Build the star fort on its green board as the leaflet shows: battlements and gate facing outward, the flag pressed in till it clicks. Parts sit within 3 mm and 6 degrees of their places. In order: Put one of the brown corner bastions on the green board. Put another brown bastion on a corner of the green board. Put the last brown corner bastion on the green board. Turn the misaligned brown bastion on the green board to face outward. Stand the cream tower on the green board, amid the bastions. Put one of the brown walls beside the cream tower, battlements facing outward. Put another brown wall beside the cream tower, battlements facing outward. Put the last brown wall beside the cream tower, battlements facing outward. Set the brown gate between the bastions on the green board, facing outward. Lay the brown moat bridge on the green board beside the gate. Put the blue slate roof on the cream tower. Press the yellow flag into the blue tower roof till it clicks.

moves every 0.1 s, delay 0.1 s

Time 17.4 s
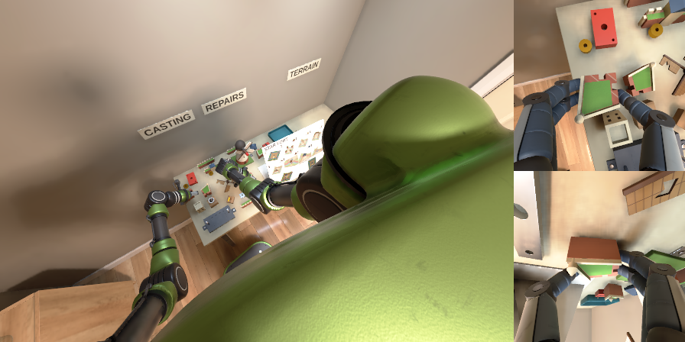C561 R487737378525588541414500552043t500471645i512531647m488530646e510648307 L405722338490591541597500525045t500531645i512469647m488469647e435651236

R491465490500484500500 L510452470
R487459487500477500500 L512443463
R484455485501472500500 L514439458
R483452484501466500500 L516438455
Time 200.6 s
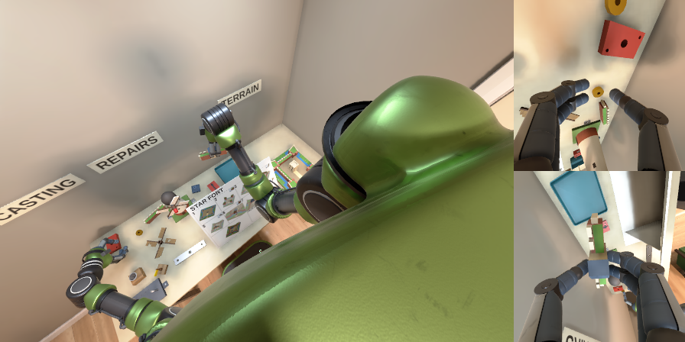C560 R453646359480598492536500407019t500481645i512518646m488517646e514651302 L340711267488589544435459564029t500523645i512477646m488477647e442656212

L461496430495484498500
L461495431494483498500
L461495431494483498500
L461495431495484497500
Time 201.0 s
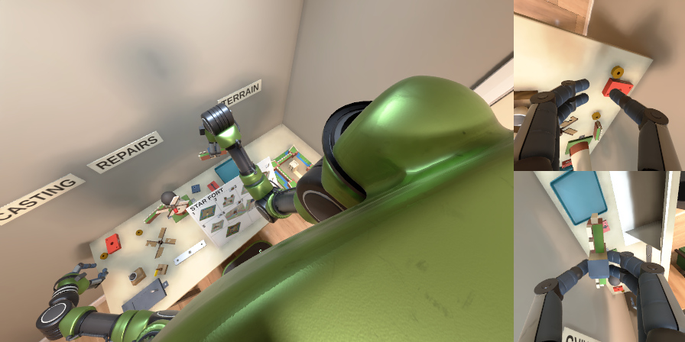C560 R453646359480598492536500407019t500481645i512518646m488517646e514651302 L327710244483591537423464552029t500523645i512477646m488477647e436655211

L462496430495485497500
L461495430496485497500
L461496430496486497500
L462495432496487498500
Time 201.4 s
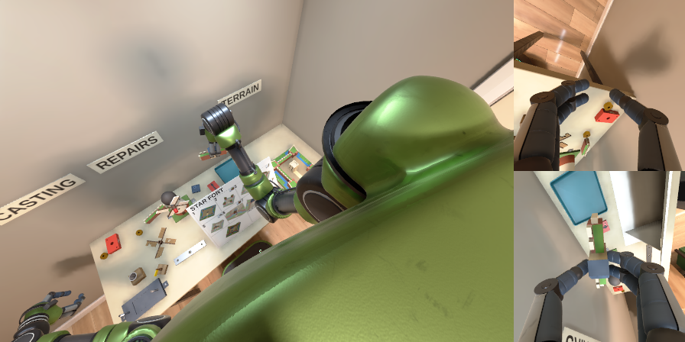C560 R453646359480598492536500407019t500481645i512518646m488517646e514651302 L314709220481594530413469540029t500523645i512477646m488477647e425653207

L467495439497489498500
Rt500512495i500491497 L473496450498492499500
L483497468498495499500
hold
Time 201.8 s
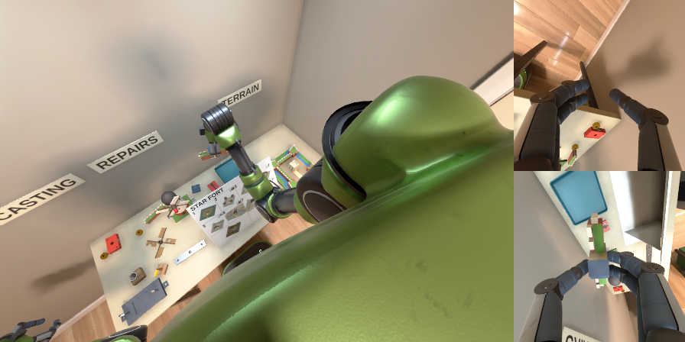C560 R453646360480598492536500407019t500482645i512518646m488517646e515651302 L304708203480595525409472531029t500523645i512477646m488477647e415649203

L499498495
hold
hold
hold
